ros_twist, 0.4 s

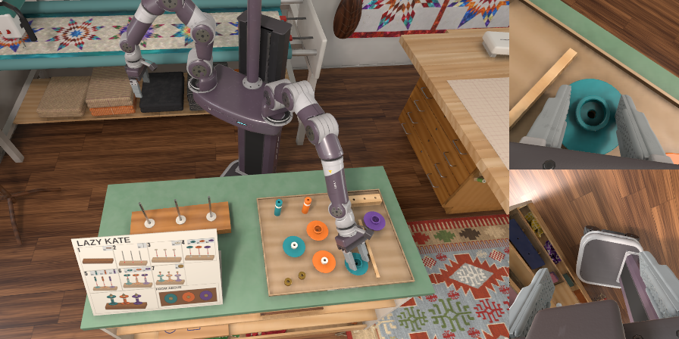R 205 -417 1031, 0 0 -100, -93 -38 0, 94. L 418 716 888, 33 62 -71, 89 -46 1, 49. Base. Camera 993 588 2021, -53 -28 -80, -50 87 2

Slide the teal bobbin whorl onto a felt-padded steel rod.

right_twist: {linear: {x: 0.000, y: 0.000, z: 0.000}, angular: {x: 0.00, y: 0.00, z: 0.00}}
right_gripper: {position: 0.094}
left_twist: {linear: {x: 0.000, y: 0.001, z: 0.000}, angular: {x: 0.00, y: 0.00, z: 0.00}}
left_gripper: {position: 0.000}
cmd_vel: {linear: {x: 0.000, y: 0.000}, angular: {z: 0.000}}
